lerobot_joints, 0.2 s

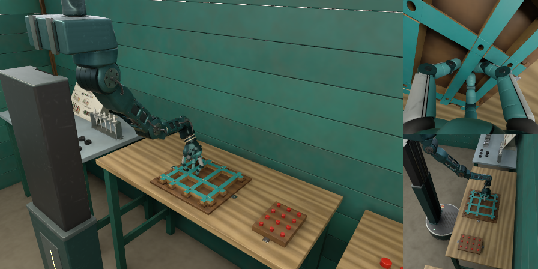R joints -10 35 45 -39 -89 -75, 552 11 28, 1 0 -100, 2 100 0, 20, tips 0 -30 152, 11 6 150, -11 6 149. Torso joints 821. Base. Camera -447 -818 836, 71 56 -43, 62 -78 2
{"j1.pos": -9.8, "j2.pos": 35.3, "j3.pos": 44.9, "j4.pos": -39.4, "j5.pos": -88.8, "j6.pos": -75.1, "grip.pos": 14, "thumb_x.pos": 0.0, "thumb_y.pos": -29.6, "thumb_z.pos": 152.5, "index_x.pos": 10.8, "index_y.pos": 6.2, "index_z.pos": 149.7, "middle_x.pos": -11.2, "middle_y.pos": 6.5, "middle_z.pos": 148.5, "t1.pos": 821.4, "forward.pos": 0.0, "left.pos": 0.0, "turn_left.pos": 0.0}

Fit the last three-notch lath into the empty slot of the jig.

{"j1.pos": -9.3, "j2.pos": 35.2, "j3.pos": 44.9, "j4.pos": -39.4, "j5.pos": -88.5, "j6.pos": -75.3, "grip.pos": 23, "thumb_x.pos": 0.0, "thumb_y.pos": -36.6, "thumb_z.pos": 152.5, "index_x.pos": 21.8, "index_y.pos": 12.2, "index_z.pos": 150.7, "middle_x.pos": -23.2, "middle_y.pos": 13.5, "middle_z.pos": 150.5, "t1.pos": 821.4, "forward.pos": 0.0, "left.pos": 0.0, "turn_left.pos": 0.0}
